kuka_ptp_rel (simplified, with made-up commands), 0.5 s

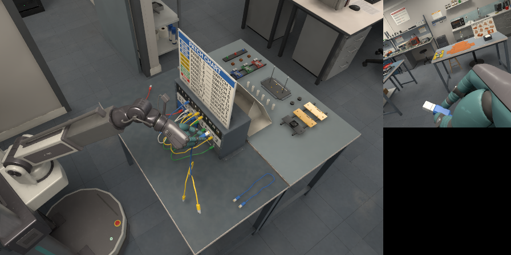R joints 52 121 202 -20 -58 90, 515 -642 589, 76 -42 -51, -49 -87 -1, 0, tips 18 37 122, 16 60 122, 7 32 70, -8 28 64, -17 31 56. Torso joints 704. Base. Camera 76 -991 1400, 44 40 -80, 67 -75 0

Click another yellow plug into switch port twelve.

PTP_REL {A1 3.26, A2 -0.84, A3 -12.4, A4 14.68, A5 4.49, A6 -11.91}
